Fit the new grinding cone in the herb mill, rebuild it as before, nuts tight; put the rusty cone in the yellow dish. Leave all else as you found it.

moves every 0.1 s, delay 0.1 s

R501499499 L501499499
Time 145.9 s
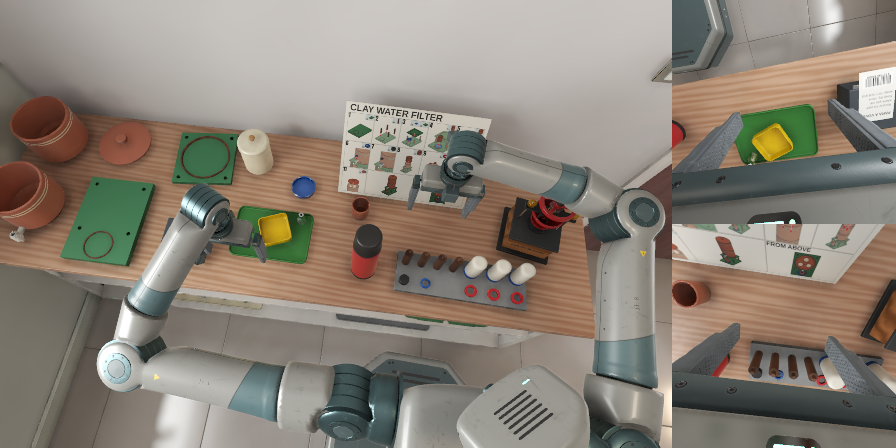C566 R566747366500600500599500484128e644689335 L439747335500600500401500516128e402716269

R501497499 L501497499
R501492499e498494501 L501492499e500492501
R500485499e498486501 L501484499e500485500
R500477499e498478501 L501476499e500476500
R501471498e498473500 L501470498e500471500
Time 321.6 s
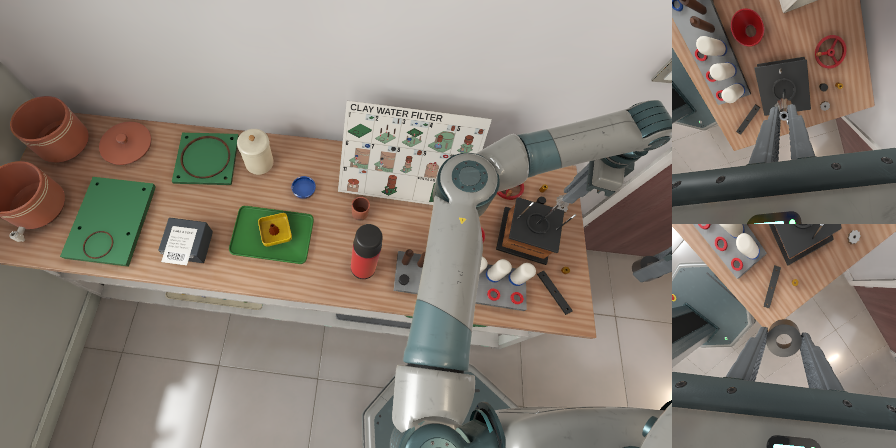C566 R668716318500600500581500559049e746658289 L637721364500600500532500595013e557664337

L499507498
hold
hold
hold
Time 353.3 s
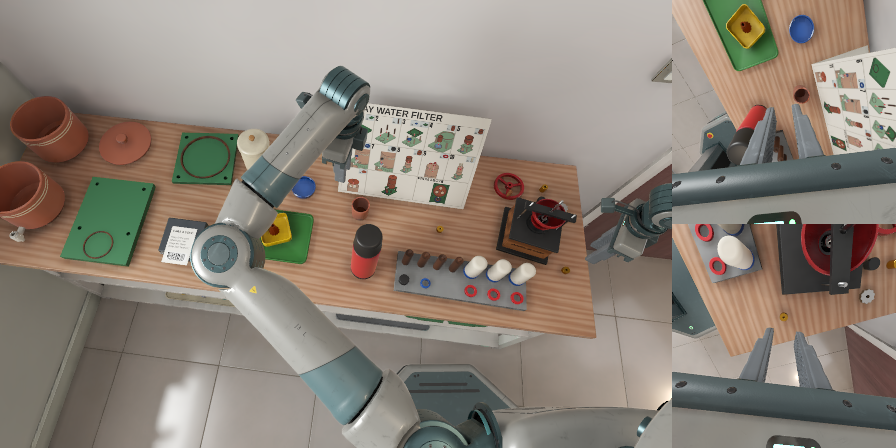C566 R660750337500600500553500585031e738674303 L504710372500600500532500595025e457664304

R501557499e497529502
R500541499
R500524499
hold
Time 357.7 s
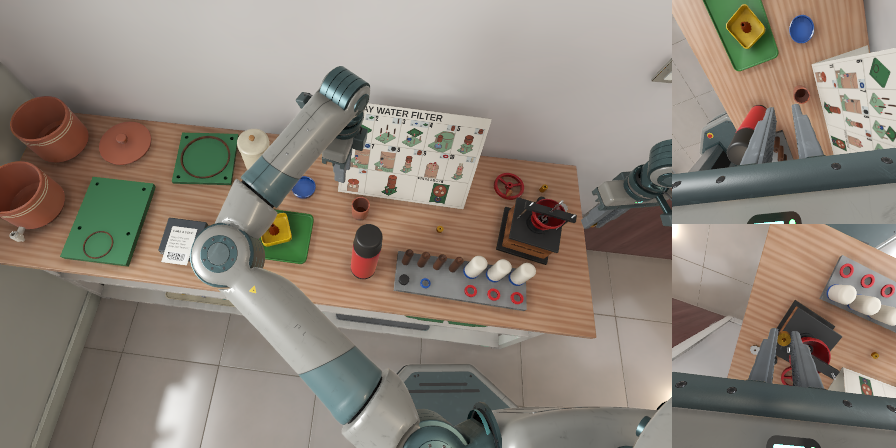C566 R653731352500600499402500481019e729668312 L504711372500600500532500595025e457664304

R491507520501450500500e486505513
R493509514500459500500
R496507507501475500500
hold
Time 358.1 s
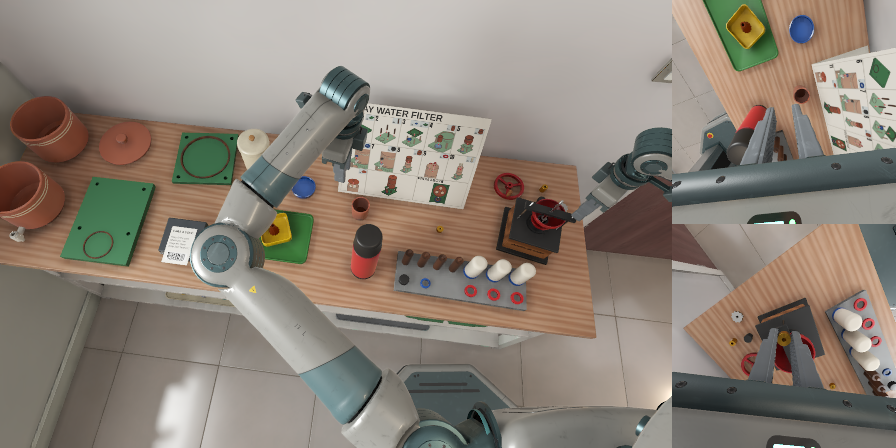C566 R650734359500600499429500430019e724670317 L504711372500600500532500595025e457664304

R500500500
hold
hold
R500501499
R500503499
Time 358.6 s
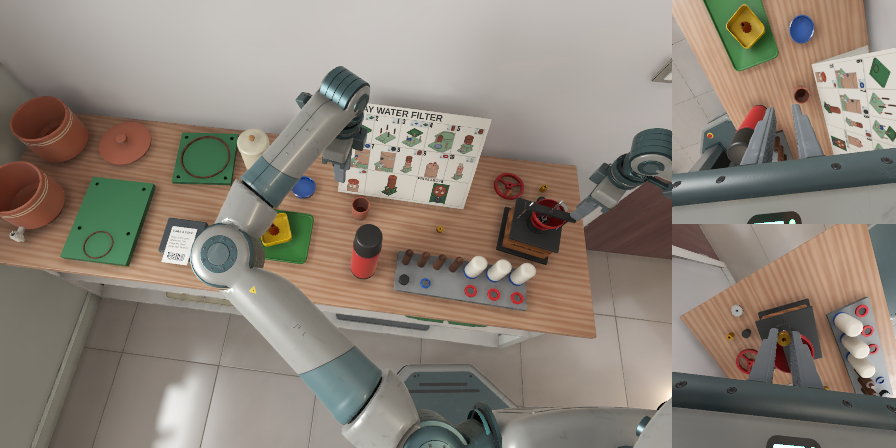C566 R650735360500600500432500426019e723671317 L504710372500600500532500595025e457664304

R500505499
R500505499
hold
hold
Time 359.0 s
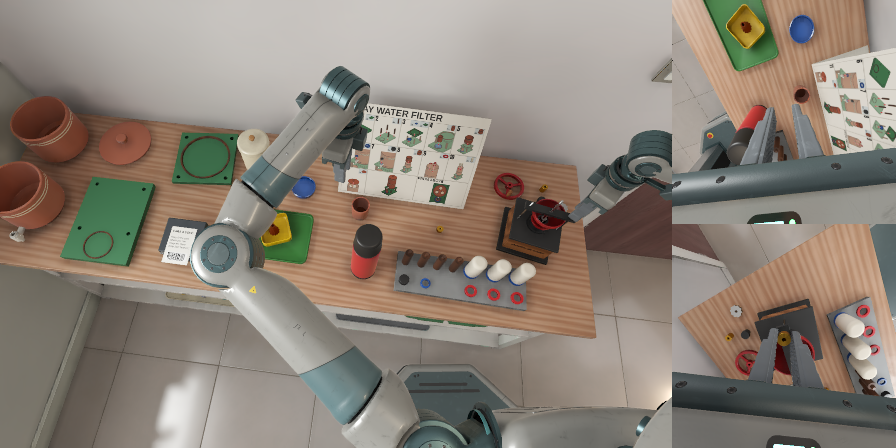C566 R650737360500600500432500426019e723672317 L504710372500600500532500595025e457664304

hold
R501502499
R501505499
R501507499
R500507499
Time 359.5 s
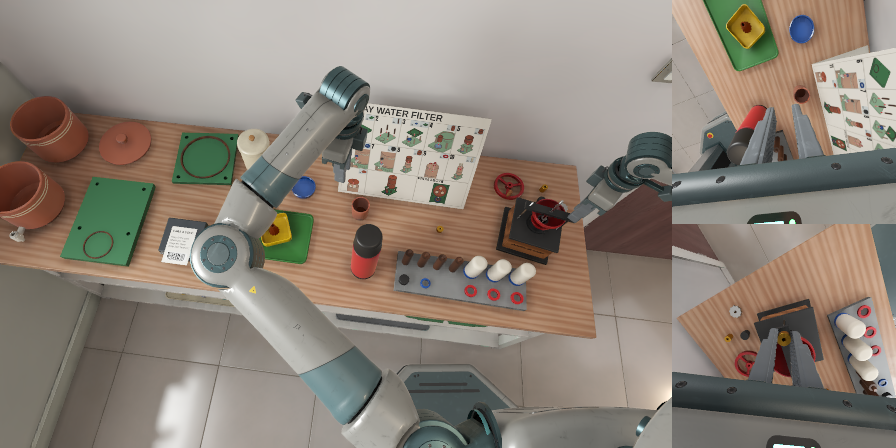C566 R650738360500600500432500426019e723672317 L504710372500600500532500595025e457664304

hold
R500502499
hold
hold
R501500499500522500500
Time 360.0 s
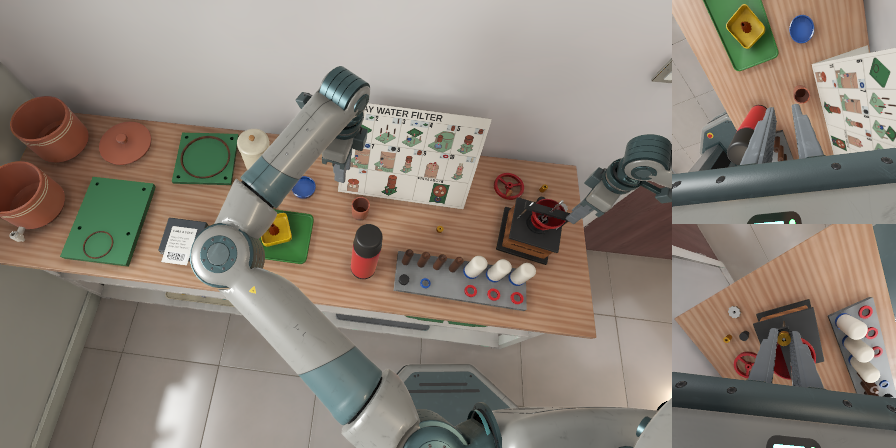C566 R650739360500600500432500426019e723673317 L504710372500600500532500595025e457664304

R501500499500545500500
R501500499500561500500e499500501
R501501499500565500500
R500500499500565500500e500497500
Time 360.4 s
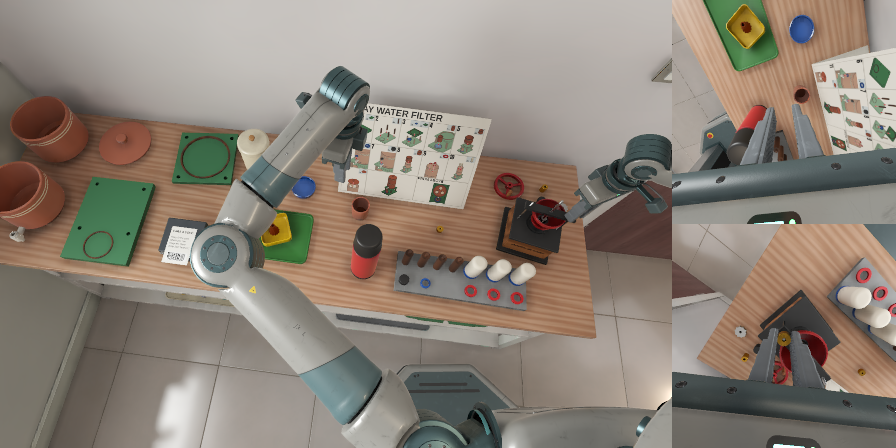C566 R650740360500600500402500481019e724673317 L504710372500600500532500595025e457663304

R500500499500565500500
R500500499500566500500
R500500499500566500500
R500500499500566500500e499498501
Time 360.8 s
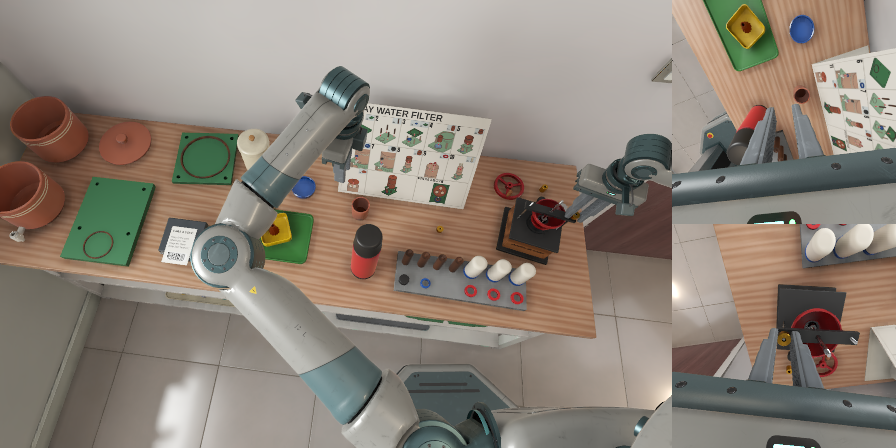C566 R650740360500600500413500550019e723673317 L504711372500600500532500595025e457664304

R500500499500565500500
R500500499500565500500
R500500499500566500500
R500500499500566500500e497498502
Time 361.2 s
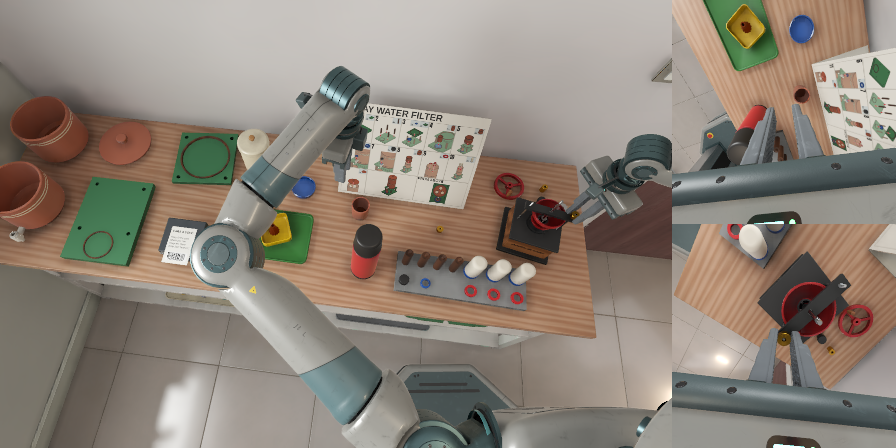C566 R650740360500600500486500599019e724672317 L504710372500600500532500595025e457664304

R500500499500566500500
R500500499500565500500
R500500499500566500500
R500500500500566500500e499498501
